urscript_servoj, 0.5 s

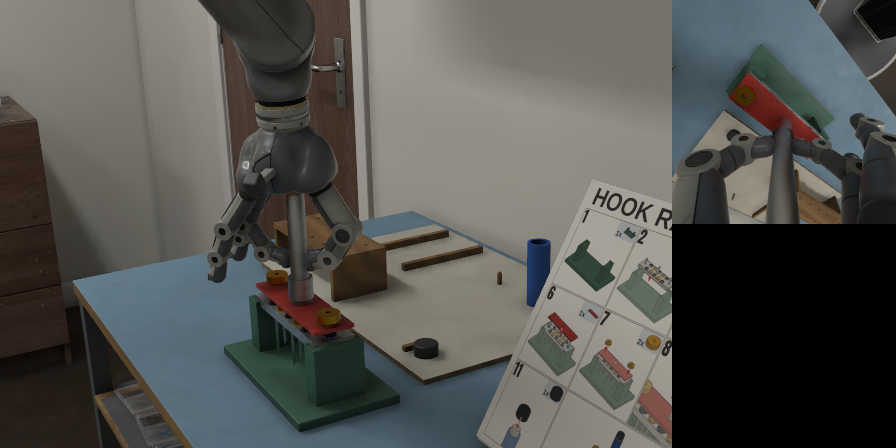R joints 52 26 28 120 -23 41 -153, 482 -198 149, 7 6 -100, -58 81 1, 16, tips 0 -22 157, 30 95 176, 0 17 159, -30 98 176. Torso joints 772. Base. Camera -24 -1138 540, 49 82 -31, 85 -53 -5
servoj([0.9144, 0.4580, 0.4903, 2.0923, -0.4002, 0.7149, -2.6700])
rq_move(229)
set_thumb([0.000, -0.022, 0.157])
set_index([0.030, 0.095, 0.176])
set_middle([0.000, 0.017, 0.159])
set_ring([-0.030, 0.098, 0.176])
set_torso([0.772])
set_base([0.000, 0.000, 0.0000])

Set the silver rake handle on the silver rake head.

servoj([0.8134, 0.4618, 0.4296, 2.0584, -0.4996, 0.7899, -2.5863])
rq_move(253)
set_thumb([0.000, -0.014, 0.153])
set_index([0.030, 0.094, 0.176])
set_middle([0.000, 0.002, 0.151])
set_base([0.000, 0.000, -0.0005])
